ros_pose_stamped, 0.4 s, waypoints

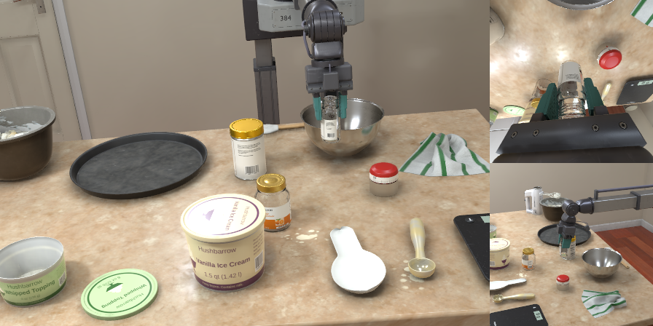R 916 10 181, 18 0 -98, -1 100 0, 42. Camera 2207 -130 715, -90 -4 -44, 0 100 -9
pose: {position: {x: 0.9161, y: 0.0102, z: 0.1814}, orientation: {x: -0.003, y: 0.996, z: 0.002, w: 0.090}}
gripper: {position: 0.0417}

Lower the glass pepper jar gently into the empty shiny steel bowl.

pose: {position: {x: 0.7915, y: 0.0418, z: 0.1826}, orientation: {x: -0.021, y: 0.995, z: 0.003, w: 0.092}}
gripper: {position: 0.0340}
